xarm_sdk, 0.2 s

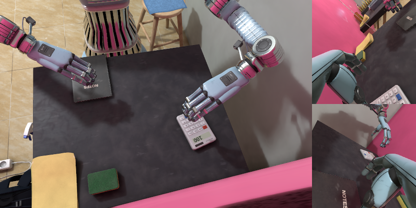R 427 -154 103, 3 8 -100, 49 87 8, 108, tips 16 23 126, 25 155 127, 7 155 127, -11 156 122, -28 156 103. L 658 253 147, 12 3 -99, -24 97 0, 108, tips 16 -24 126, 25 -155 127, 7 -155 127, -12 -156 122, -28 -156 103. Camera 898 -11 774, -39 16 -91, 23 97 7
right.set_servo_cartesian([426.9, -154.4, 102.9, 175.3, -0.4, 150.8])
right.set_gripper_position(850)
right.move_thumb(16.1, 22.8, 126.3)
right.move_index(24.9, 155.2, 127.3)
right.move_middle(6.5, 155.1, 127.3)
right.move_ring(-11.4, 155.8, 122.5)
right.move_little(-28.0, 155.9, 103.0)
left.set_servo_cartesian([657.9, 253.1, 147.4, -179.8, 7.1, -166.2])
left.set_gripper_position(850)
left.move_thumb(16.2, -24.2, 126.4)
left.move_index(25.0, -155.0, 127.2)
left.move_middle(6.6, -155.2, 127.2)
left.move_ring(-11.5, -156.1, 122.4)
left.move_little(-27.8, -155.8, 103.0)

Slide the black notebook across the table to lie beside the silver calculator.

right.set_servo_cartesian([410.2, -152.3, 70.6, 175.1, 0.0, 157.3])
left.set_servo_cartesian([658.0, 253.0, 146.6, -179.8, 7.1, -166.2])
left.move_thumb(16.1, -22.6, 125.9)
left.move_index(24.9, -154.7, 127.3)
left.move_middle(6.5, -155.4, 127.2)
left.move_ring(-11.5, -156.3, 122.4)
left.move_little(-28.3, -155.6, 103.5)
